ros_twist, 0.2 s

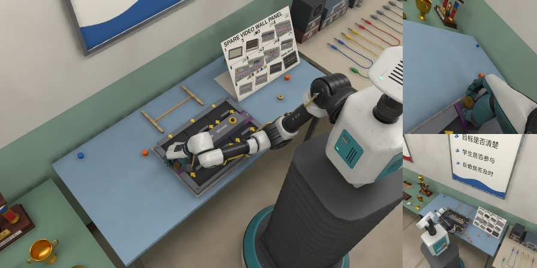R 481 -391 54, 0 0 -100, 73 -68 0, 30, tips 15 24 124, 24 69 125, 6 69 125, -10 41 63, -22 39 58. Base. Camera 711 329 1367, -24 -51 -82, -90 44 -1

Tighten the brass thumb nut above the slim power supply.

twist: {linear: {x: 0.000, y: 0.000, z: 0.000}, angular: {x: 0.00, y: 0.00, z: 0.00}}
gripper: {position: 0.030}
thumb: {thumb_x: 0.000, thumb_y: 0.000, thumb_z: 0.000}
index: {index_x: 0.000, index_y: 0.000, index_z: 0.000}
middle: {middle_x: 0.000, middle_y: 0.000, middle_z: 0.000}
ring: {ring_x: 0.000, ring_y: 0.000, ring_z: 0.009}
little: {little_x: -0.001, little_y: 0.000, little_z: 0.007}
cmd_vel: {linear: {x: 0.000, y: 0.000}, angular: {z: 0.00}}
